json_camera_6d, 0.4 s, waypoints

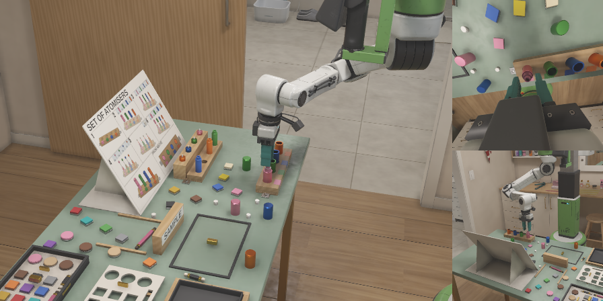R 122 24 1797, -2 87 49, 26 -47 84, 32. Base. Camera 1804, 2 -87 -49
{"arm": {"position": [0.122, 0.024, 1.797], "rotation": [-0.966, -0.143, 0.217, 0.259, -0.471, 0.843], "gripper": 0.032}, "base": [0.000, 0.000, 0.000]}

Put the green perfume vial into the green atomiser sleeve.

{"arm": {"position": [0.079, -0.032, 1.837], "rotation": [-0.966, -0.141, 0.217, 0.258, -0.471, 0.843], "gripper": 0.038}, "base": [0.000, 0.000, 0.000]}
